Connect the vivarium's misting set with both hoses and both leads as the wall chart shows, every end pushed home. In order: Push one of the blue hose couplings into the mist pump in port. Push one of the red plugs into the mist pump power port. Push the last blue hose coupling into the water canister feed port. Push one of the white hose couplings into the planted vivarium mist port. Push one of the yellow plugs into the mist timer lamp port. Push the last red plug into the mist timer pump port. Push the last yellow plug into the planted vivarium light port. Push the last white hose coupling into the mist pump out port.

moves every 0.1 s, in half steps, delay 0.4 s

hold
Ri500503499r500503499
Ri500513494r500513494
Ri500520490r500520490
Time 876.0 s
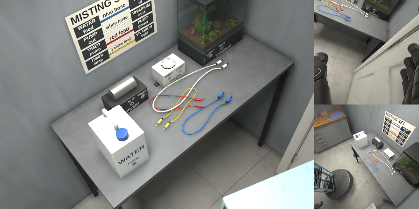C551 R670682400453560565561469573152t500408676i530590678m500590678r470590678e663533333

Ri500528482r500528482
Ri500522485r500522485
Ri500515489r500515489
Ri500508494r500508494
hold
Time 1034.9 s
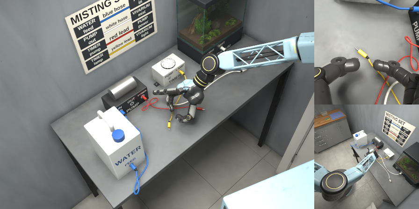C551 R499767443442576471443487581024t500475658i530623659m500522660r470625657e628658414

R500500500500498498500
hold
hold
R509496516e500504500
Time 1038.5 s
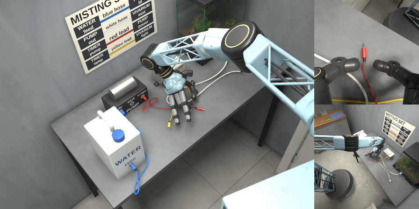C551 R524773459558576473466492406024t500475658i530623659m500522660r470625657e559656418

R500516500
hold
hold
Rt500501500i500502498m500499500
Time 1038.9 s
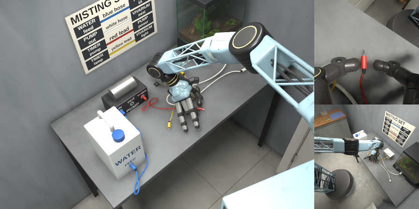C551 R528779458559576475469492405024t500475658i530623659m500522660r470625657e562658418

Rt500505500m500496500
Rm500495500
Rm500495500
Rt500504500m500495500
Rt500503500m500495500
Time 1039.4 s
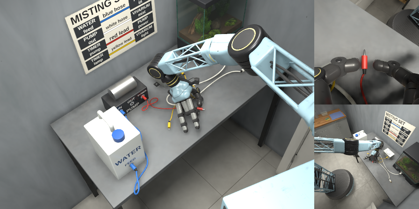C551 R528780458559577474470491405022t500476658i530622659m500521660r470626656e561660417

Rt500503500m500495500
Rt500504500m500495500
Rt500504500m500495500
Rt500504500m500495500
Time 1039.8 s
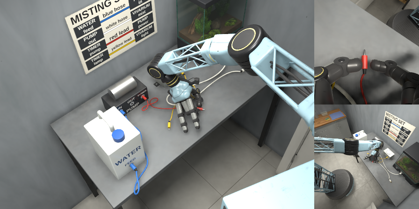C551 R528780458559577474470491405012t500481658i530622660m500516660r470626656e561660417

Rt500501498m500497498
R500504498t500506495i500499500m500489492r500494506
Rt500511492i500496503m500481487r500493506
Rt500514491i500493506m500478485
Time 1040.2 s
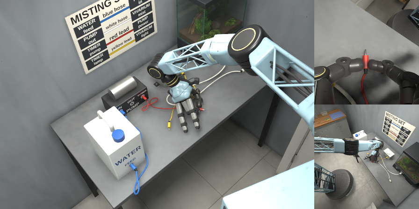C551 R528780458559577474470491405005t500483659i530622660m500511661r470626656e561660417

Rt500515491i500494505m500477485r500493506
Ri500495503r500493506
Ri500496503
Ri500497502r500493506
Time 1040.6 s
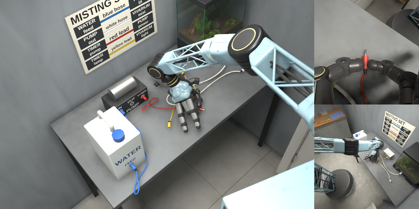C551 R528780458559577474470491405004t500483658i530616664m500511660r470625657e561660417

hold
Ri500505496r500501499
Ri500507495r500502498
Ri500509494r500503497
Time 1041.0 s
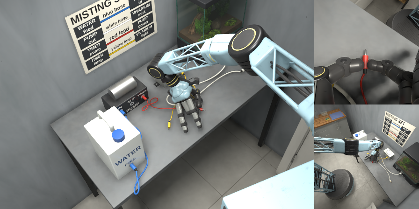C551 R528780458558577474470491405004t500483658i530607671m500511660r470624657e561660417

Ri500510492
hold
Ri500505496r500499501
Rr500496504
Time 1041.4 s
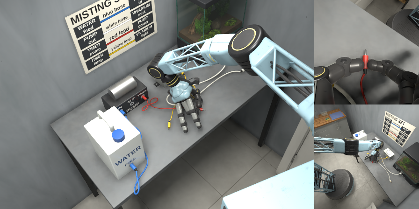C551 R528780458559577474470491405004t500483658i530614666m500511660r470626656e561660417

Ri500505496
hold
hold
R500490502502514498500
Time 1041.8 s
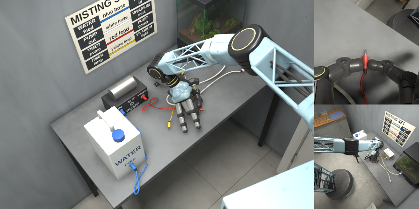C551 R528780458559577474470492405004t500483658i530618663m500511660r470627654e561660417

R497476504502528498500
R497472506502544500500i500505496r500499500
R497476504500554500500r500501499
R497480506498560500500e509524493
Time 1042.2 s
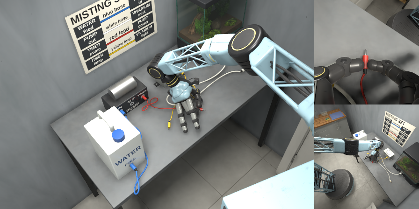C551 R528780458559577474468492406004t500483658i530622660m500511660r470626655e561660417

R497484506500562500500i500503497e521524497
R499486506500560500500
R499486506500560502500
R497488506500560502500i500503497
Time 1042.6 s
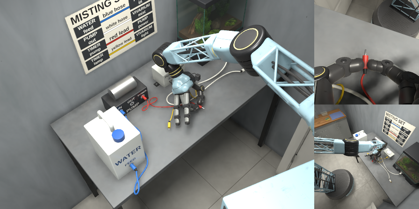C551 R526774459544577453434492426004t500483658i530625657m500511660r470625656e563662417

R499488506500562502500
R497488506500562502500e578504507
R497488508500562502500e588502505
R497492506500562502500e597498504
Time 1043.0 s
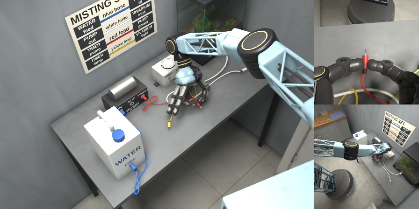C551 R525772459522577440410493457004t500483658i530625657m500511660r470625656e568664417

R499492506500560502500e608494496
R499490506499560504500
R499490506499562504500
R497492506502562502500
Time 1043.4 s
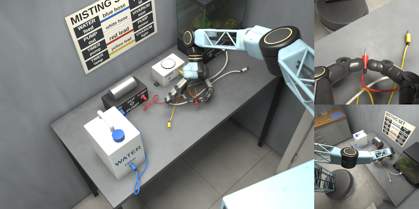C551 R523769461490577437401493508004t500483658i530626656m500511660r470625656e588663419

R497492506502562502500e614492477
R499492506502562502500e611496470
R499492506502562502500
R497492506502562502500
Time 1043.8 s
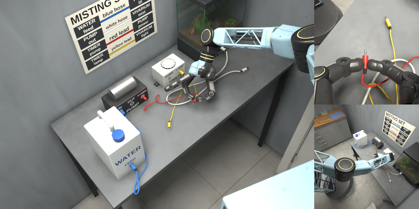C551 R522767463466577445411493546004t500483658i530626656m500511660r470625656e605662418

R497494504501562504500
R497494504502562502500
R497494504502560502500e556458483
R497494504502558502500
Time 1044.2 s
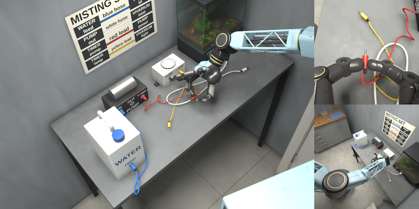C551 R521766465446577467441493580004t500483658i530626655m500511660r470625656e627659414

R495496503502556500500
R495494503502550500500
R496496501502540500500
R498498502502536500500
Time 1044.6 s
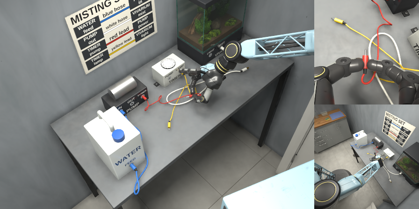C551 R520765467436577498488493599004t500483658i530626655m500510660r470625656e642649410

R496496501502536500500
R495496503502538500500e377396534
R497496506500538498500
R497498508500542498500
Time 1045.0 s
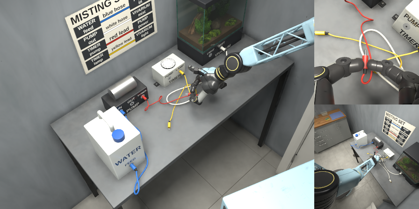C551 R519764468438577517517492598004t500483658i530626655m500510660r470625656e636632415

R494498509500546498500
R492500509501548496500
R484502522503546496500
R473510538503542496500
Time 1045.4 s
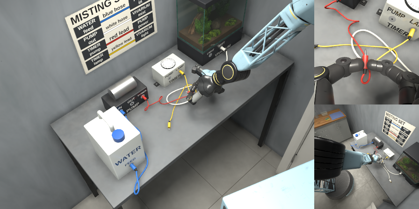C551 R519763470446576536549493587004t500483658i530626655m500510660r470625656e607608422

R455528559500526498500
R440540575
R443534569
R455518551
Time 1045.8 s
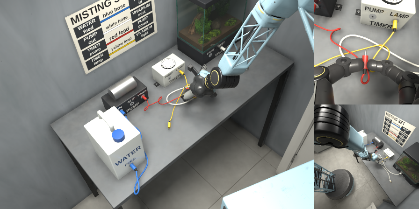C551 R517763474460576551572492569004t500483659i530626655m500510660r470625656e588603422

R473506526
hold
hold
hold
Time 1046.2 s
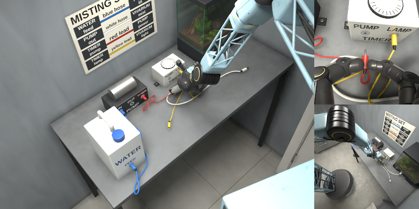C551 R506770489464576554577492563004t500483659i530626655m500510660r470625656e572611423

hold
hold
R490500510500502500500
R482502521
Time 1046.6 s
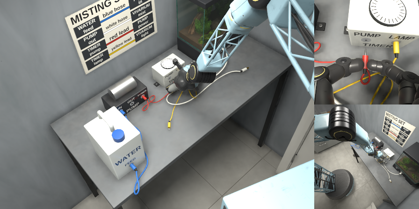C551 R504771491464577554577492563004t500483659i530626655m500510660r470625656e569613423

R482502519
R490500512
R494498509498500498500
R493498507
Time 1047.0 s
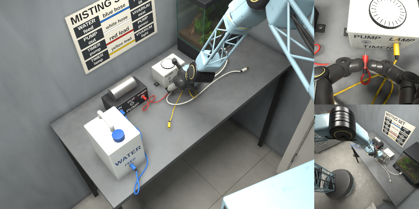C551 R502771493465576554578492562004t500483659i530626655m500510660r470625656e567614422

R493498507496502497500
R493496507496502497500
R493496505498500498500
hold
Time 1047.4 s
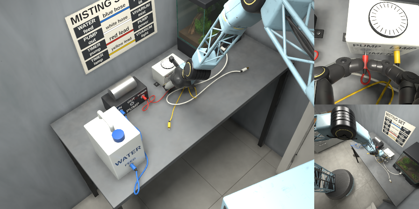C551 R500771495465577553578492563004t500483659i530626655m500510660r470625656e565615422

hold
hold
R500500502t500508495i500501499m500488493
R500502500t500500499i500501500m500499500
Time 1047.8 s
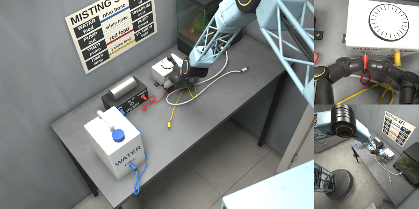C551 R499771496467579552578492562004t500483659i530626655m500510660r470625656e561614421

Rt500499500m500501500
hold
R500502498506504503500t500498501m500501500
R505504495511510508500t500498500m500502500
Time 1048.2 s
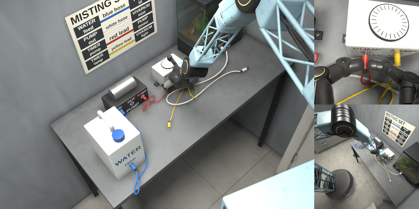C551 R499771496467579552578492562004t500483659i530626656m500510660r470625656e561614421

R508508491514512513500t500495500m500506500
R508508491518514513500i500499501m500509500
R507506493518514513500m500506500
R505506493514512511500t500499500i500498502m500503500
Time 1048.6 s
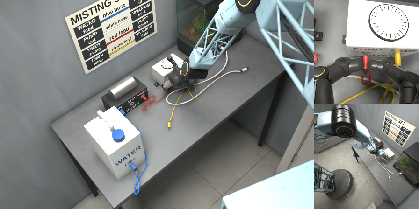C551 R499771496467576556580491559007t500482659i530627655m500512660r470625656e562615422

R503504496509506508500t500501500
Ri500499501m500499500
Rt500501500
hold
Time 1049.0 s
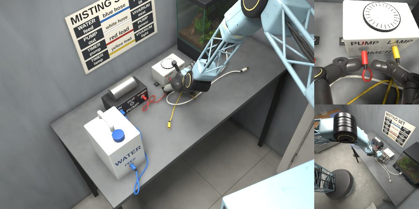C551 R501772495467567566586492551018t500478658i530626656m500519660r470625656e566620423

Rt500502500m500498500
Rt500505500m500495500
Rm500495500
Rt500505500m500495500
Rt500499500m500494500
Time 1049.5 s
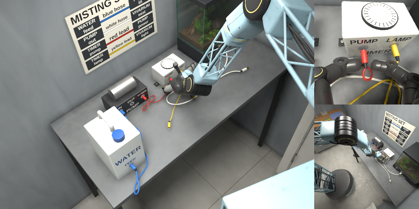C551 R501772495466564569587493549016t500479658i530625657m500518660r470625656e568623423

Rt500500499m500499499
Rt500505496i500498502m500491494r500496503
Rt500511493i500494505m500484489r500493506
Rt500515491i500491508m500478485r500493506
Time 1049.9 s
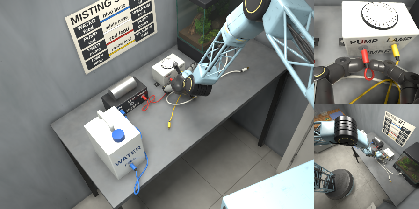C551 R501773495466564569587493549008t500483659i530625657m500514661r470625656e568623423

Rt500515491i500492507m500479487r500492506
R502498500t500516491i500492506r500492506
Ri500492506m500479487r500492506
Ri500493505r500492505
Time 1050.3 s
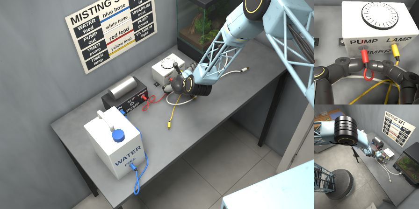C551 R501773494466564569587493550005t500482658i530621660m500511659r470621660e568623423

Rt500517490m500478486r500492505
Rr500492505
Rr500492505
Rr500492504
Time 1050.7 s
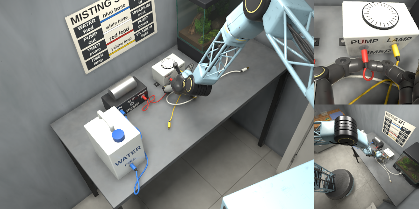C551 R501772494466564569587493550005t500483659i530611668m500511659r470613666e568623423

hold
hold
R497502504r500496502
R493502505
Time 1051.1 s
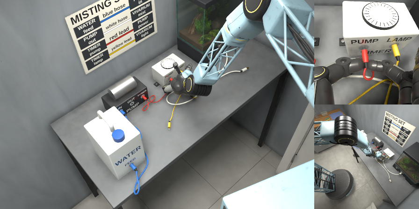C551 R501772494466564569586493550005t500483659i530606671m500511660r470603672e568623423

R490502508
R489502514
R487500518
R484500522
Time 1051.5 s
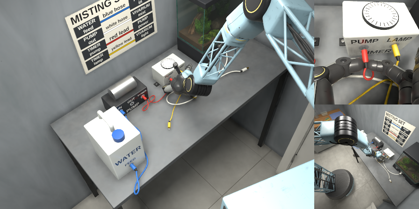C551 R501773494466564569586493550005t500483659i530606671m500511660r470597675e568623423

R482500523
R479498525
hold
hold
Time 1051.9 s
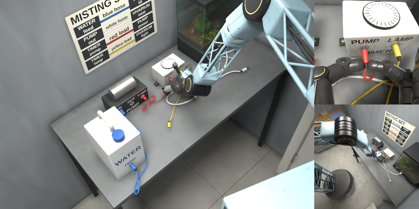C551 R500773495466564568587493550005t500483658i530606671m500511659r470594677e567624423

R490498510
R495496503
R501496496
R503496492
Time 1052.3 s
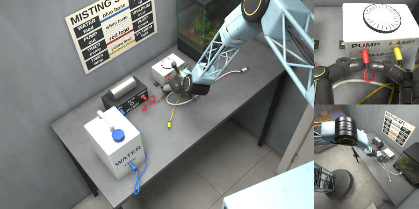C551 R499773496466564568587493550005t500484658i530606671m500512658r470594677e567624423

R503498492
hold
hold
R500500498t500514491i500504497m500479487r500503498
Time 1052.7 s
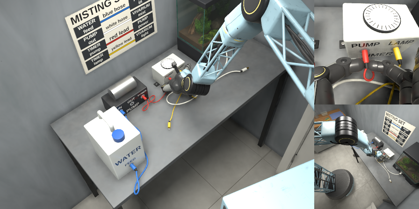C551 R500773495466564569587493550004t500484659i530606671m500511659r470594677e567623423

R498500500t500505495i500510493m500491493r500515492
Rt500495500i500517487m500506499r500520488
Rt500492499m500511500r500522487
R500496498t500491500i500509492m500513501r500517487
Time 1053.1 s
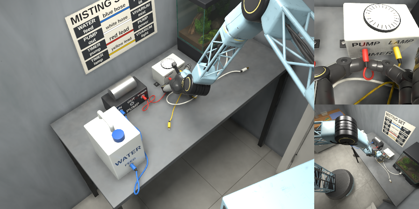C551 R500772495466564569587493550004t500484659i530606671m500511660r470594677e567623423

R501490496i500505495m500509501r500512491
R504472489t500497500m500503501r500507494
R508454477500496498500
R510440467498478498500m500499500
